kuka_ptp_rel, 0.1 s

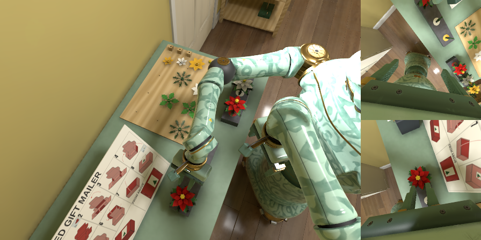R joints 109 10 -82 75 -125 94 -7, 634 33 937, 27 26 -92, 70 -72 0, 25. L joints 137 18 -84 102 -99 122 -134, 411 29 1071, 0 0 -100, 0 -100 0, 110. Torso joints 183. Base. Camera 658 184 1696, -7 -45 -89, -97 24 -4

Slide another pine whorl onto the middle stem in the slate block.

R: PTP_REL {A1 -0.30, A2 4.27, A3 0.30, A4 3.86, A5 0.79, A6 -0.14, A7 -1.42}
L: PTP_REL {A1 0.00, A2 0.11, A3 0.04, A4 0.12, A5 0.01, A6 -0.01, A7 0.04}
